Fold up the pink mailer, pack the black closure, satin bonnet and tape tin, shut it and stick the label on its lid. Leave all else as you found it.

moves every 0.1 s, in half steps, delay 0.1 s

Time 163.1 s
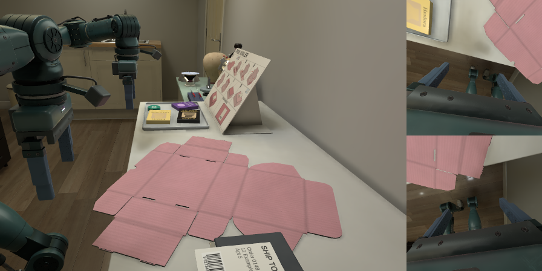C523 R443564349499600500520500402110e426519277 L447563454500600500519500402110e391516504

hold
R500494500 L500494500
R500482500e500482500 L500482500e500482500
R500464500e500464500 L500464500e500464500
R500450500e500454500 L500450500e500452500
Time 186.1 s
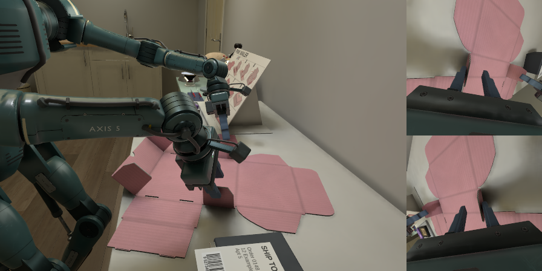C523 R512582376533584543487549414036e424528327 L520582433519584448488450414036e452531509

R508520554 L492522446
R508534549 L492534451e507506462
R507542542 L493542458e502510466
R505542533 L495540467
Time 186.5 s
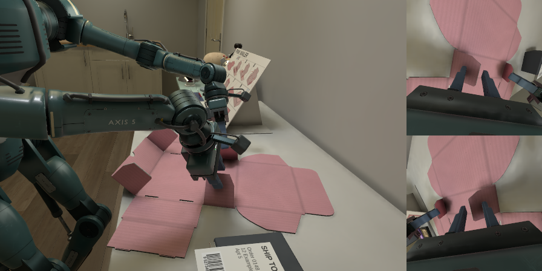C523 R514585387532584543487549414036e428529333 L518585422519584448488450414036e454532501

R502528520 L497528479
R500508506 L500506494
R498482486 L503482516
R496462469 L506462532
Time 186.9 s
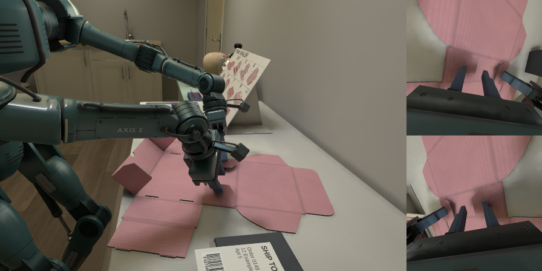C523 R514590392533584543487549414036e429531337 L518590417519584449488450414036e454534497

R495452451 L510452550
R483460448498500501512 L501458555503502500512
R447476458488498511500 L461476556515502505500
R411488474476496518525e475464453 L420490552528504510520
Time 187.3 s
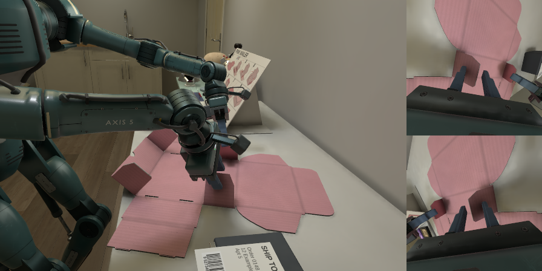C523 R513583385533584543487549414036e426528330 L519583425519584449488450414036e453531505

R405500471473494521500e474466459 L419502556532504512500
R426510456476494518519e478478469 L444512563529504512517
R444520440479496519500e482486476 L464518571526504512500
R455520433479496519517e483488480 L474520576526504512517
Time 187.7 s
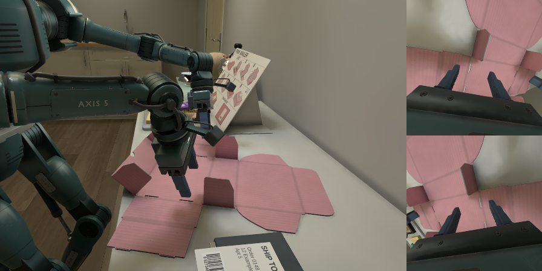C523 R495582376520594529485532406070e420522321 L505582438511593466488467406070e451527515

R458520431478496517500e485490483 L478520581525504510500
R458520431479496516518e485490483 L481522578525504510518
R458522431479496516500 L481522581525504510500
R460518434481496514500 L483518574524504509500
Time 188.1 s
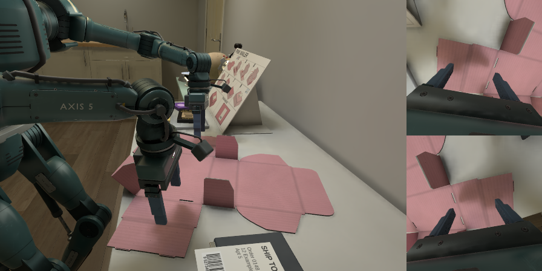C523 R487585364509598516485518403092e417520317 L500585452505598481487482403091e449525521

R474512459488498511500 L488512547515502505500
L495504518
hold
hold
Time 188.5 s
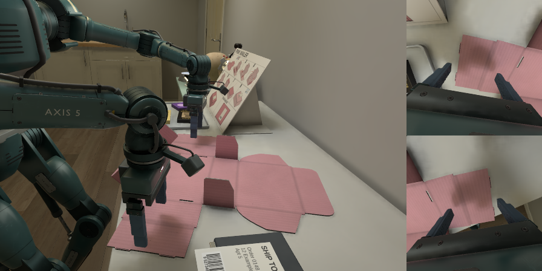C523 R481588353501600506486506401100e415519315 L497589464499600494486494401100e448524524

R500520500 L503520497500502500500e503504492
R499540498 L503538497e504510489
R499542498 L502542499
R500528497 L502528499
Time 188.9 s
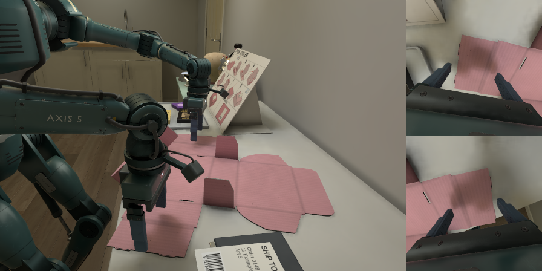C523 R481591353501600506486506401100e415521316 L497591464499600494485494401100e448525523

R500512500 L499514498
hold
hold
R500504506500500500487 L499504493498500501487
